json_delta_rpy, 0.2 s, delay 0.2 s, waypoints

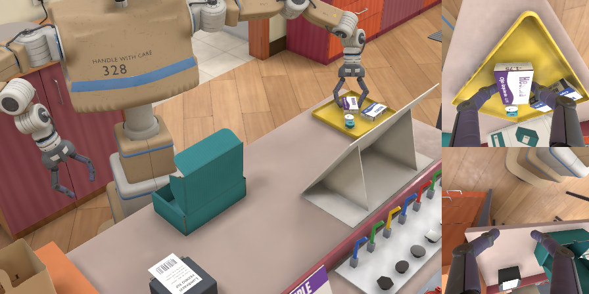R 364 -244 916, 15 30 -94, -39 89 23, 54, tips 0 -36 146, 0 35 147. L 185 739 820, 35 -16 -92, 42 91 0, 48, tips 0 31 146, 0 -33 146. Base. Camera 1546 -215 1846, -76 25 -60, 35 94 -5

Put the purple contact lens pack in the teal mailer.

{"right": {"position": {"x": -0.2, "y": -0.6, "z": 0.0}, "rotation": {"roll": 0.1, "pitch": -0.5, "yaw": -0.6}, "thumb": {"thumb_x": 0.0, "thumb_y": 0.2, "thumb_z": 0.0}, "index": {"index_x": 0.0, "index_y": -0.1, "index_z": 0.6}}, "left": {"position": {"x": -0.3, "y": 0.2, "z": 4.1}, "rotation": {"roll": -0.2, "pitch": 0.2, "yaw": -0.5}, "grip": 0.25, "thumb": {"thumb_x": 0.0, "thumb_y": -9.4, "thumb_z": -2.6}, "index": {"index_x": 0.0, "index_y": 15.2, "index_z": -2.7}}}
